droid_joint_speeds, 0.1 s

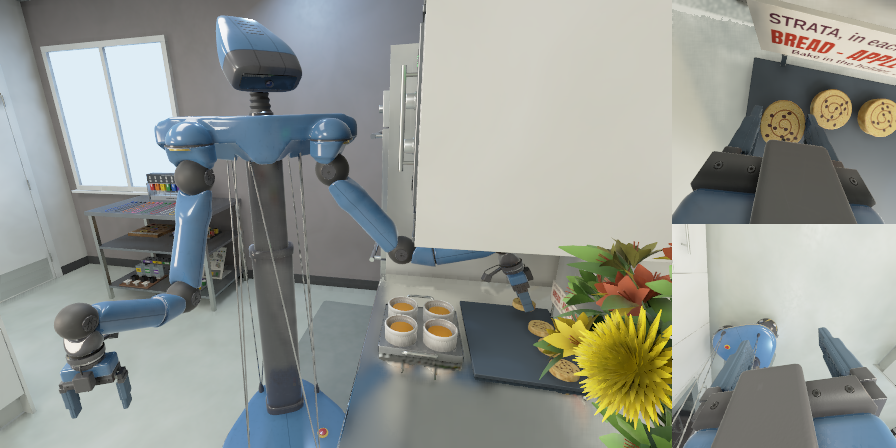R joints 29 15 102 1 -117 -29, 474 -426 45, 0 0 -100, 0 -100 0, 94. L joints 64 35 70 1 -80 -1, 381 799 65, 19 37 -91, 89 -46 0, 60. Torso joints 750. Base. Camera 1199 -26 663, -93 21 -30, 23 97 -2

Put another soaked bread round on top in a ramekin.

[-0.01, 0.00, 0.01, 0.00, 0.00, 0.01, 0.00, -0.15, -0.57, 1.14, -0.06, -0.57, 0.15, 0.36, 0.000, 0.000, 0.000, 0.00]
